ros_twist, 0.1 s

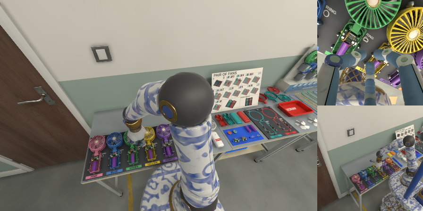R 376 175 91, 1 0 -100, 9 -100 0, 17, tips 0 -16 147, 14 8 146, -14 8 147. Base. Camera 40 134 730, 67 -14 -73, -20 -98 0

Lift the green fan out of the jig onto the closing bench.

twist: {linear: {x: 0.073, y: 0.046, z: -0.002}, angular: {x: -0.01, y: -0.03, z: 0.38}}
gripper: {position: 0.018}
thumb: {thumb_x: 0.000, thumb_y: -0.018, thumb_z: 0.000}
index: {index_x: 0.009, index_y: 0.009, index_z: -0.001}
middle: {middle_x: -0.014, middle_y: 0.010, middle_z: 0.004}
cmd_vel: {linear: {x: 0.000, y: 0.000}, angular: {z: 0.00}}
